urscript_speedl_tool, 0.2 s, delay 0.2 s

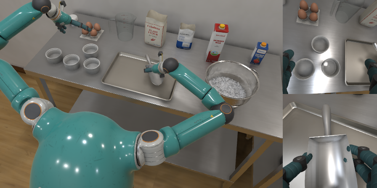R 88 916 904, -25 75 61, 96 12 26, 60, tips 0 -41 145, 12 39 147, -12 33 146. L -308 721 987, 35 83 44, 93 -24 -29, 126, tips 0 75 145, 12 -74 147, -12 -74 147. Camera 1866, 2 78 63, 100 -2 0

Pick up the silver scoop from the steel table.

speedl(in_tool([-0.055, -0.027, 0.011, 0.04, 0.00, -0.05]), a=5) # right
rq_move(163) # right
set_thumb([0.000, 0.000, 0.000]) # right
set_index([0.000, 0.000, 0.000]) # right
set_middle([0.000, 0.000, 0.000]) # right
speedl(in_tool([0.000, 0.000, 0.000, 0.00, 0.00, 0.00]), a=5) # left
rq_move(0) # left
set_thumb([0.000, 0.000, 0.000]) # left
set_index([0.000, 0.000, 0.000]) # left
set_middle([0.000, 0.000, 0.000]) # left
